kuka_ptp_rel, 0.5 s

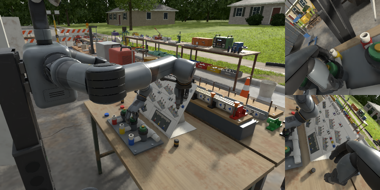R joints 23 95 -23 113 107 -51 -19, 538 -348 297, -1 0 -100, 74 67 -1, 41, tips 17 18 124, 26 76 125, 6 75 125, -13 40 67. L joints 68 18 -79 71 109 -85 -105, 453 -44 80, 0 0 -100, 97 25 0, 55, tips 22 -13 123, 27 -85 125, 6 -85 125, -14 -43 56. Torso joints 768. Base. Camera -14 -903 665, 49 78 -39, 85 -53 0

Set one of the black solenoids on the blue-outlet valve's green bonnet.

R: PTP_REL {A1 -3.23, A2 -17.27, A3 -15.49, A4 -0.93, A5 -52.00, A6 7.56, A7 48.36}
R: GRIP(40.1)
L: PTP_REL {A1 -1.23, A2 3.70, A3 0.79, A4 4.36, A5 0.35, A6 4.91, A7 7.48}
L: GRIP(70.2)
L: SET_thumb({thumb_x -2.7, thumb_y 9.0, thumb_z 0.1})
L: SET_index({index_x 0.6, index_y -3.9, index_z 0.1})
L: SET_middle({middle_x 0.0, middle_y -5.3, middle_z 0.1})
L: SET_ring({ring_x 0.0, ring_y 2.1, ring_z 8.1})
